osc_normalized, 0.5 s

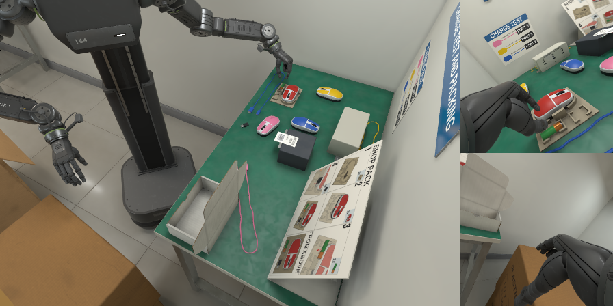R 414 -156 939, 30 25 -92, 95 5 32, 81, tips 13 -10 103, 18 89 104, 3 90 105, -11 90 102, -24 88 86. L 64 690 875, 30 -5 -95, -70 -69 -18, 10, tips 13 -23 105, 13 -55 106, 5 -36 61, -9 -34 55, -18 -32 49. Base. Camera 1045 151 1676, -60 17 -78, 28 96 -1

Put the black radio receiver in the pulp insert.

[0.000, 0.001, 0.000, 0.000, 0.000, 0.000, -1.00, 0.000, 0.000, 0.000, 0.000, 0.000, 0.000, 0.000, 0.000, 0.000, 0.000, 0.000, 0.000, 0.000, 0.000, 0.000, 0.372, -0.462, 0.080, 0.064, 0.144, -0.309, 0.55, 0.001, 0.033, 0.000, 0.004, -0.037, 0.001, 0.000, 0.000, 0.000, 0.001, 0.005, 0.009, 0.000, 0.000, 0.000, 0.000, 0.000, 0.000]
